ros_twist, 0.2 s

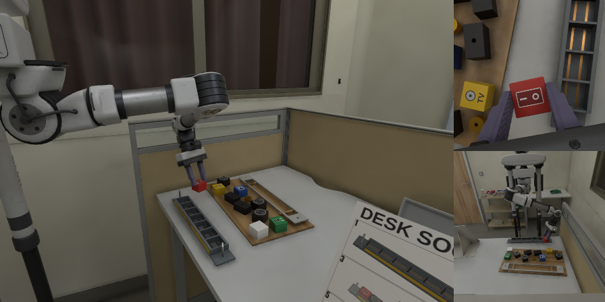R 657 173 91, 12 -35 -93, -95 -31 0, 41. Base. Camera 326 -648 480, 46 84 -29, 87 -49 -1

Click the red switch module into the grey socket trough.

twist: {linear: {x: -0.133, y: -0.007, z: 0.002}, angular: {x: -0.01, y: 0.04, z: -0.71}}
gripper: {position: 0.031}
cmd_vel: {linear: {x: 0.000, y: 0.000}, angular: {z: 0.00}}
